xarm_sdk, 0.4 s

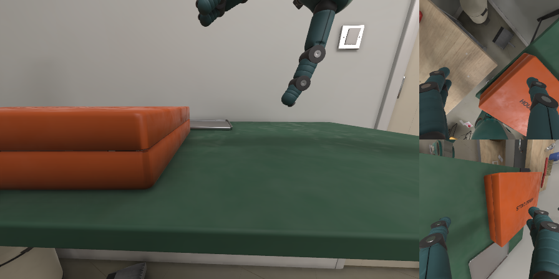R 395 5 1043, -13 66 -74, -12 73 67, 126, tips 0 -76 145, 12 74 147, -12 74 147. L 371 629 1100, -1 0 -100, 76 -65 0, 126, tips 0 75 146, 12 -74 147, -12 -74 147. Base. Head 12 14. Camera 190 19 981, 95 19 -25, 20 -98 0
right.set_servo_cartesian([394.6, 5.3, 1043.4, 137.9, -0.9, -170.2])
right.set_gripper_position(850)
right.move_thumb(0.0, -75.6, 145.2)
right.move_index(11.5, 74.0, 146.6)
right.move_middle(-11.5, 73.9, 146.7)
left.set_servo_cartesian([371.2, 628.5, 1100.2, -179.7, 0.6, 49.7])
left.set_gripper_position(850)
left.move_thumb(0.0, 74.8, 145.8)
left.move_index(11.5, -74.0, 146.5)
left.move_middle(-11.5, -74.3, 146.6)
base.move(0.0, 0.0, 0.0)
head.move(11.6, 14.2)

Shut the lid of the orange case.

right.set_servo_cartesian([403.4, -15.8, 1058.0, 141.6, 0.1, -170.2])
right.move_thumb(0.0, -75.7, 145.2)
right.move_index(11.5, 74.7, 146.1)
right.move_middle(-11.5, 74.6, 146.3)
left.set_servo_cartesian([372.3, 631.5, 1104.2, -179.7, 0.5, 49.7])
left.move_thumb(0.0, 75.5, 146.0)
left.move_index(11.5, -74.1, 146.2)
left.move_middle(-11.5, -74.3, 146.3)
base.move(0.0, 0.1, 0.0)
